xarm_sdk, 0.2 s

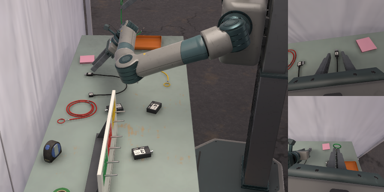R 626 -190 277, 77 0 -64, 0 -100 0, 3. L 722 51 53, 66 14 -74, 21 -98 -1, 45. Base. Camera 97 1801 1055, 18 -82 -54, -98 -21 -1
right.set_servo_cartesian([625.8, -190.5, 276.9, -179.8, -50.0, -0.1])
right.set_gripper_position(23)
left.set_servo_cartesian([722.0, 51.1, 53.2, -179.5, -42.1, 11.7])
left.set_gripper_position(298)
base.move(0.0, 0.0, 0.0)

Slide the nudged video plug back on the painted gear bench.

right.set_servo_cartesian([625.8, -190.7, 277.0, -179.8, -50.0, -0.1])
right.set_gripper_position(2)
left.set_servo_cartesian([726.3, 51.7, 49.6, -180.1, -42.1, 11.6])
left.set_gripper_position(251)
